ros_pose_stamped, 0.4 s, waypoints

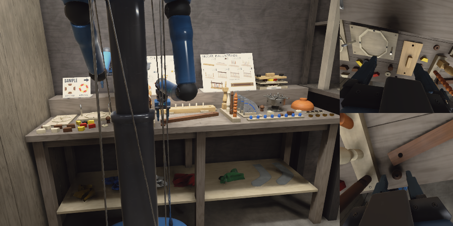R 342 -145 47, 17 0 -98, 0 -100 1, 47. L 606 201 224, 0 0 -100, 0 -100 0, 94. Base. Camera -1051 -72 478, 96 -8 -27, -9 -100 -3
right_pose: {position: {x: 0.3420, y: -0.1454, z: 0.0471}, orientation: {x: 0.996, y: 0.002, z: 0.087, w: 0.002}}
right_gripper: {position: 0.0471}
left_pose: {position: {x: 0.6056, y: 0.2012, z: 0.2239}, orientation: {x: -1.000, y: 0.000, z: 0.000, w: 0.000}}
left_gripper: {position: 0.0940}
base: {forward: 0.0000, left: 0.0000, turn_left: 0.000}

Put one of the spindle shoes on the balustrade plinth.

right_pose: {position: {x: 0.3432, y: -0.1447, z: 0.0195}, orientation: {x: 0.996, y: 0.003, z: 0.087, w: 0.002}}
left_pose: {position: {x: 0.6057, y: 0.2011, z: 0.2239}, orientation: {x: -1.000, y: 0.000, z: 0.000, w: 0.000}}
